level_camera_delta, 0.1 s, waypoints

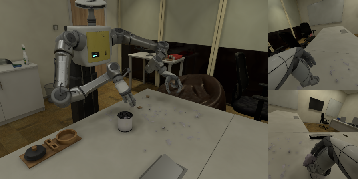R -2 466 950, 39 92 3, 22 -6 -97, 28, tips 15 26 135, 25 69 135, 7 72 136, -11 44 68. L 270 442 1085, 5 90 -44, -100 8 4, 38, tips 14 -23 134, 26 -78 135, 7 -78 135, -11 -44 71. Base. Camera 1365, 1 37 93, 100 -2 0

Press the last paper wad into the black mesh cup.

R469509462500514501485t501504499i500498500m500498499r500500501 L500500500500501500501t500500500i500501500m500499500r500500500 B500500500
